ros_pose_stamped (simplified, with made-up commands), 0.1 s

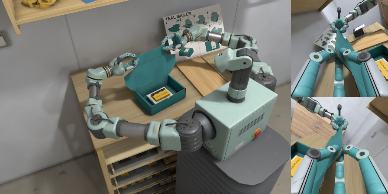R 572 -81 269, 2 100 0, 100 -2 4, 0, tips 0 -9 146, 5 5 146, -5 4 146. L 576 92 268, -3 -100 0, -100 3 -5, 0, tips 0 8 147, 6 -5 146, -5 -5 146. Base. Camera -399 680 1061, 61 -40 -68, -58 -81 -5
right_pose: {position: {x: 0.5719, y: -0.0813, z: 0.2687}, orientation: {x: -0.496, y: -0.504, z: -0.516, w: 0.483}}
right_gripper: {position: 0.0000}
right_thumb: {thumb_x: 0.0000, thumb_y: -0.0089, thumb_z: 0.1460}
right_index: {index_x: 0.0052, index_y: 0.0045, index_z: 0.1458}
right_middle: {middle_x: -0.0055, middle_y: 0.0042, middle_z: 0.1455}
left_pose: {position: {x: 0.5761, y: 0.0920, z: 0.2682}, orientation: {x: 0.482, y: -0.518, z: 0.504, w: 0.495}}
left_gripper: {position: 0.0000}
left_thumb: {thumb_x: 0.0000, thumb_y: 0.0081, thumb_z: 0.1467}
left_index: {index_x: 0.0055, index_y: -0.0052, index_z: 0.1457}
left_middle: {middle_x: -0.0053, middle_y: -0.0047, middle_z: 0.1461}
base: {forward: 0.0000, left: 0.0000, turn_left: 0.000}

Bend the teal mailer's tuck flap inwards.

right_pose: {position: {x: 0.5642, y: -0.0815, z: 0.2693}, orientation: {x: -0.440, y: -0.554, z: -0.564, w: 0.425}}
right_gripper: {position: 0.0185}
right_thumb: {thumb_x: 0.0000, thumb_y: 0.0114, thumb_z: 0.1332}
right_index: {index_x: -0.0173, index_y: -0.0109, index_z: 0.1269}
right_middle: {middle_x: 0.0175, middle_y: -0.0096, middle_z: 0.1266}
left_pose: {position: {x: 0.5688, y: 0.0930, z: 0.2688}, orientation: {x: 0.424, y: -0.567, z: 0.554, w: 0.438}}
left_gripper: {position: 0.0206}
left_thumb: {thumb_x: 0.0000, thumb_y: -0.0135, thumb_z: 0.1331}
left_index: {index_x: -0.0181, index_y: 0.0101, index_z: 0.1262}
left_middle: {middle_x: 0.0186, middle_y: 0.0110, middle_z: 0.1253}
base: {forward: -0.0002, left: 0.0003, turn_left: 0.000}
